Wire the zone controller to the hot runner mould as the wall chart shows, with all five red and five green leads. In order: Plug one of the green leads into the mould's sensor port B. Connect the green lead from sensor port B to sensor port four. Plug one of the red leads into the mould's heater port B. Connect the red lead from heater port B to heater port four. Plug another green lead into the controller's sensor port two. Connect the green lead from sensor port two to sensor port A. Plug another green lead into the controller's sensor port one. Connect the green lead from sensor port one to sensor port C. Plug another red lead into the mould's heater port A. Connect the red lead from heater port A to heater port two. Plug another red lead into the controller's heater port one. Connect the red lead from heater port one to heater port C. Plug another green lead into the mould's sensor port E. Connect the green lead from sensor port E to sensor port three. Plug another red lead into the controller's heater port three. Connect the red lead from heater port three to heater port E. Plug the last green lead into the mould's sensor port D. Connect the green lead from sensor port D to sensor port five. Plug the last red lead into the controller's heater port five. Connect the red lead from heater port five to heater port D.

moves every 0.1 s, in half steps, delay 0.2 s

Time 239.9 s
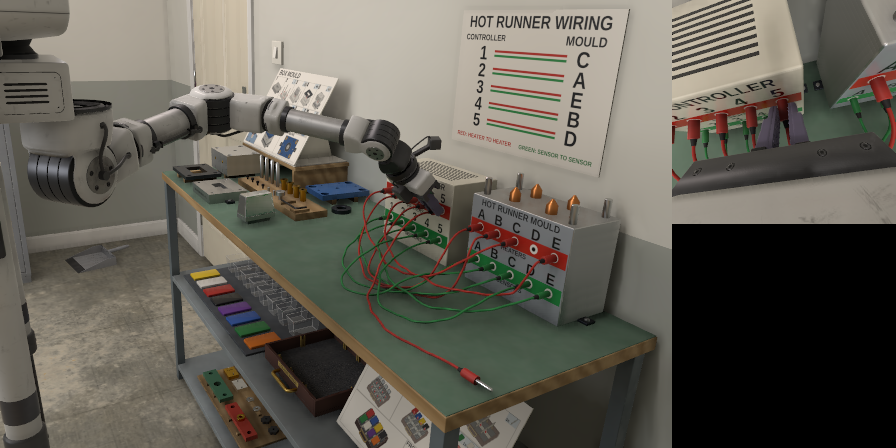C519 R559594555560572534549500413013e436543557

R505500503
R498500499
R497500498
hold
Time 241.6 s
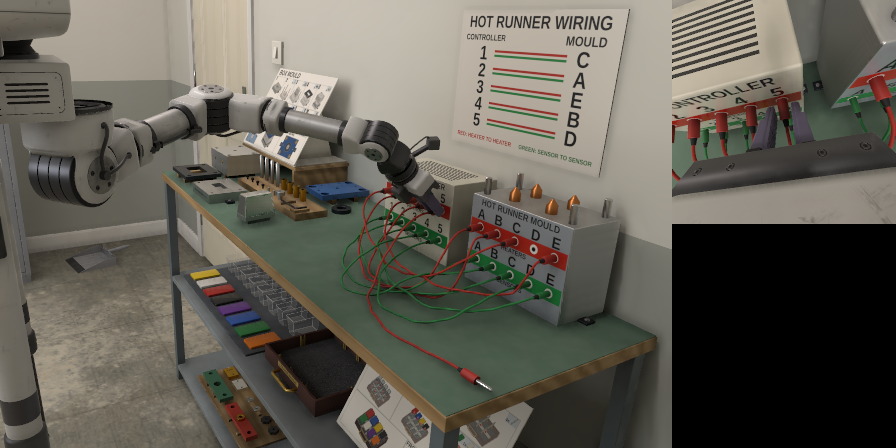C519 R558594555561571535549500413021e435543558

R480460476500510500500
R471454458500518500500
R469460440500528500500
R476470422499536502500
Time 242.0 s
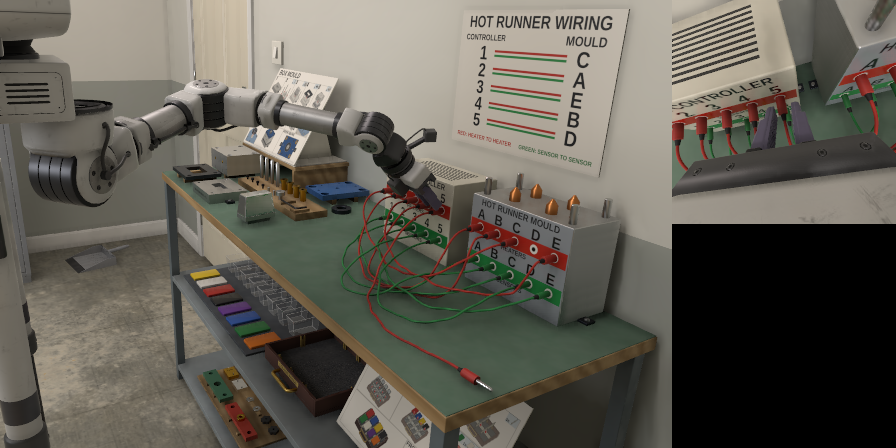C519 R554587550563571531543500410021e431539559

R483480415499540502500
R492486414500540500500e489492502
R497494413500540500500
R500496412500540500500
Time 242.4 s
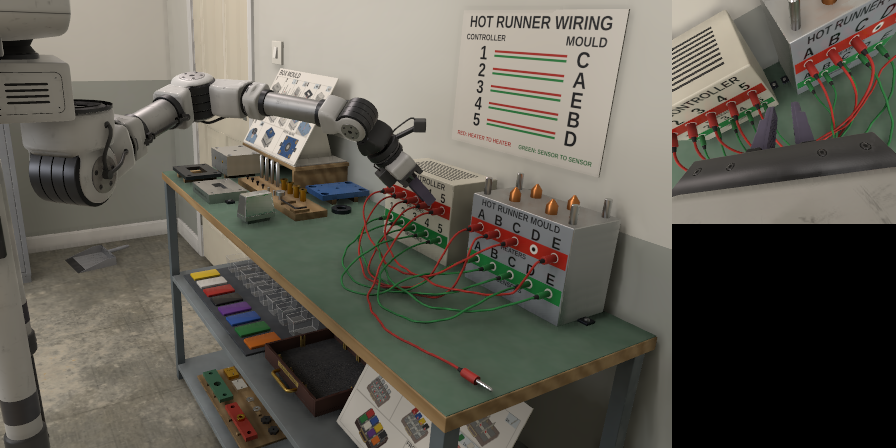C519 R550582534569571513518501402021e426536560

R501500408499540502500
R501502408497540501500
R500504405498540499500
R497506406500540500500
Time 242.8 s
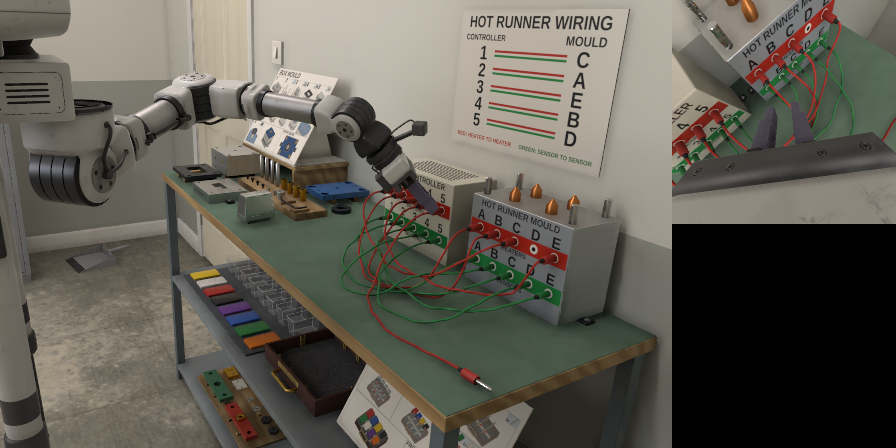C519 R550582515570571493489500401021e428538560

R495506402500540500500
R493506401500540500500
R492510399500540500500
R492514399499538502500
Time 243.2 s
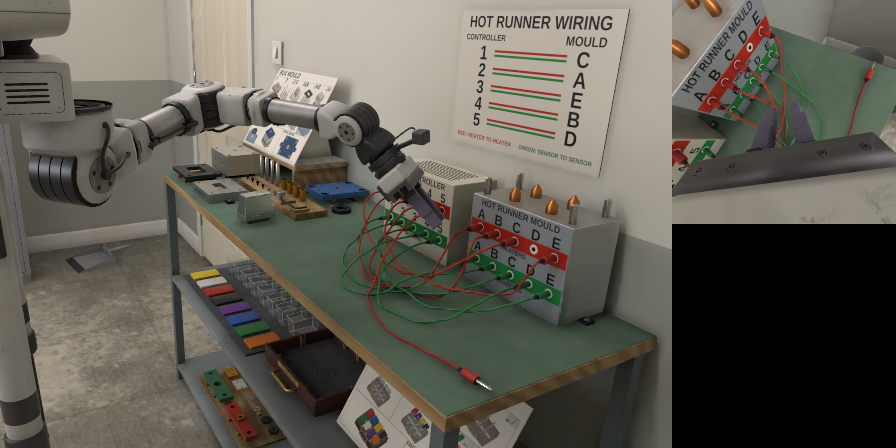C519 R549583495565571474462501408021e433542558

R491522397499538502500
R493530398500538500500
R496540397498536499500
R496552400497534501500
